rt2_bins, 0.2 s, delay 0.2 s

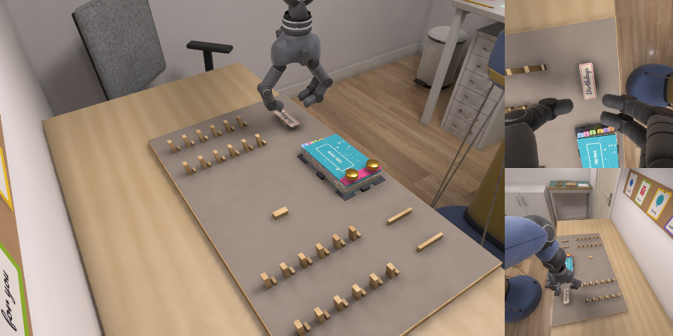R 710 -293 86, 0 0 -100, -98 19 0, 43, tips 0 -36 164, 15 29 159, -15 29 160. Base. Camera 1160 328 571, -35 -66 -67, -87 50 -3

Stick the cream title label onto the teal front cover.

0 128 122 127 128 128 138 190 128 128 128 128 128 128 128 128 128 128 128 128
